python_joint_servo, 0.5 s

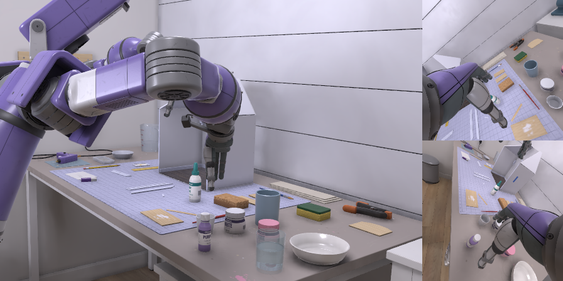R joints -5 110 25 121 114 -38 -23, 439 -235 192, -2 0 -100, 59 80 -1, 96, tips 15 -12 123, 21 106 124, 4 106 125, -13 107 122. L joints 127 30 -72 106 65 -98 70, 540 47 335, 0 0 -100, -100 0 0, 96, tips 15 12 123, 21 -106 124, 4 -106 125, -13 -107 122. Torso joints 388. Camera -282 -1177 482, 60 79 -16, 80 -60 3
right.servo_j([-0.087, 1.922, 0.435, 2.110, 1.985, -0.659, -0.393])
right.gripper.move(0.096)
right.move_thumb(0.015, -0.012, 0.123)
right.move_index(0.021, 0.106, 0.124)
right.move_middle(0.004, 0.106, 0.125)
right.move_ring(-0.013, 0.107, 0.122)
left.servo_j([2.209, 0.517, -1.263, 1.845, 1.142, -1.715, 1.225])
left.gripper.move(0.096)
left.move_thumb(0.015, 0.012, 0.123)
left.move_index(0.021, -0.106, 0.124)
left.move_middle(0.004, -0.106, 0.125)
left.move_ring(-0.013, -0.107, 0.122)
torso.move(0.388)

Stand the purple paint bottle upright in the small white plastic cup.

right.servo_j([-0.177, 1.972, 0.497, 2.122, 2.029, -0.613, -0.489])
